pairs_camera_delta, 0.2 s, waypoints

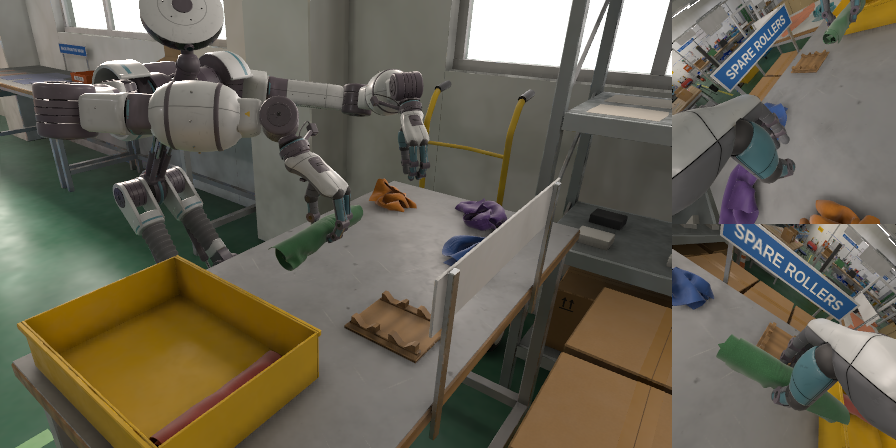R -19 10 1052, -1 91 42, 76 28 -59, 35, tips 21 25 154, 31 80 155, 6 81 155. L 216 -154 1413, -1 90 43, -28 -41 87, 30, tips 21 -33 153, 29 -83 155, 6 -83 155. Base. Camera 1465, 1 -91 -42

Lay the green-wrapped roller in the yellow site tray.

R: position x=-21 y=+8 z=-27 rotation rx=-0.1 ry=+0.0 rz=+0.0 grip=-15 thumb thumb_x=+3 thumb_y=+34 thumb_z=-9 index index_x=-1 index_y=-21 index_z=-7 middle middle_x=+0 middle_y=-12 middle_z=-4 | L: position x=+0 y=-2 z=-1 rotation rx=-0.1 ry=+0.0 rz=-0.1 grip=+1 thumb thumb_x=+0 thumb_y=+0 thumb_z=+0 index index_x=+0 index_y=+0 index_z=+0 middle middle_x=+0 middle_y=+0 middle_z=+0 | base forward=+0 left=+0 turn_left=+0.0
